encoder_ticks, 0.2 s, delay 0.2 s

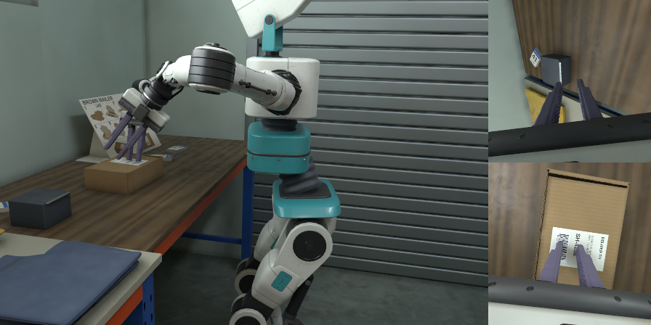R joints 96 36 -106 81 -75 65 -34, 557 -148 91, 8 27 -96, 97 -26 1, 27. L joints 117 62 -112 132 -116 70 -15, 491 240 209, 62 -1 -79, -79 0 -62, 30. Torso joints 331. Base. Camera 90 1382 483, 4 -97 -25, -100 -5 3
3139,2455,843,2972,1200,2783,1662,27,3383,2757,772,3548,731,2849,1878,30,331,0,0,2048

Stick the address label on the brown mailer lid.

3169,2466,859,2979,1220,2826,1663,60,3384,2755,773,3549,730,2851,1881,30,331,0,0,2048
